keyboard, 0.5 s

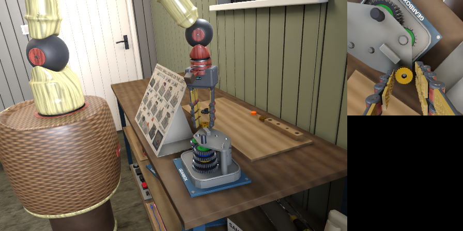R 67 347 829, 0 100 1, -88 -1 47, 36. Base. Camera 494, -4 36 93, 100 10 0

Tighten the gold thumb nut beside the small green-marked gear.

> q37 x12
